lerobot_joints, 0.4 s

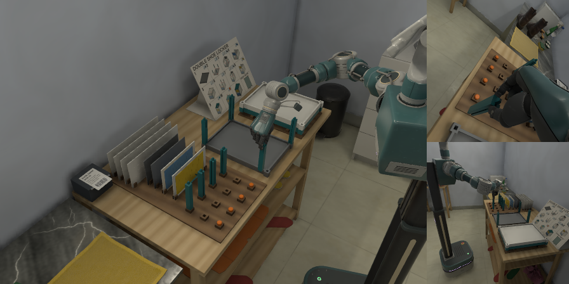R joints 56 65 -70 109 93 -53 -35, 470 -167 985, -1 0 -100, 35 94 -1, 6, tips 15 32 124, 15 62 125, 7 45 63, -10 43 56, -22 42 50. Torso joints 805. Base. Camera 373 1052 2010, 18 -74 -64, -97 -24 0
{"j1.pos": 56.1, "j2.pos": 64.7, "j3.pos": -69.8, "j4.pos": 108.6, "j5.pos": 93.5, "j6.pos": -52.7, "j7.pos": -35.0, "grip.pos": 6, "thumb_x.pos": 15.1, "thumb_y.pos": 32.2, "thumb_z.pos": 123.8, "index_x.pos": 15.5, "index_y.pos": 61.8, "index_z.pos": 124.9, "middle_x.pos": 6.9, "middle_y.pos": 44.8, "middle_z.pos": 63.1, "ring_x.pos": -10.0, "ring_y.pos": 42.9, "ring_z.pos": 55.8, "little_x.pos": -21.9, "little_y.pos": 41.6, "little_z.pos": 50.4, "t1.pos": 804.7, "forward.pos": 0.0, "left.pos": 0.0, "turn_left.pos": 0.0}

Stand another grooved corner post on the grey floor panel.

{"j1.pos": 51.5, "j2.pos": 71.5, "j3.pos": -69.1, "j4.pos": 110.1, "j5.pos": 97.8, "j6.pos": -49.9, "j7.pos": -42.4, "grip.pos": 0, "thumb_x.pos": 16.2, "thumb_y.pos": 45.0, "thumb_z.pos": 119.8, "index_x.pos": 17.5, "index_y.pos": 49.2, "index_z.pos": 120.6, "middle_x.pos": 6.8, "middle_y.pos": 44.3, "middle_z.pos": 63.7, "ring_x.pos": -10.4, "ring_y.pos": 42.4, "ring_z.pos": 56.0, "little_x.pos": -21.1, "little_y.pos": 40.8, "little_z.pos": 51.1, "t1.pos": 804.7, "forward.pos": 0.0, "left.pos": 0.0, "turn_left.pos": 0.0}
